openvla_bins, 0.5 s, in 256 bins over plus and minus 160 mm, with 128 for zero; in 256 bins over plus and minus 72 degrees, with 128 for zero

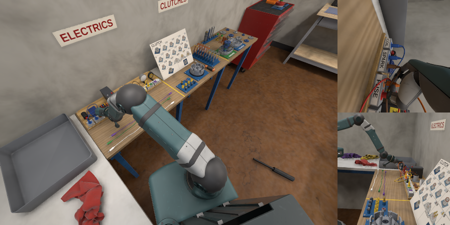R -438 -20 907, -16 -23 96, -99 -2 -17, 0, tips 16 35 107, 19 56 109, 6 45 62. Base. Camera 1629, 0 -59 -81

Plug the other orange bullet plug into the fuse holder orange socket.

128 128 128 128 128 128 25 126 113 134 126 146 134 128 127 134 128 128 128
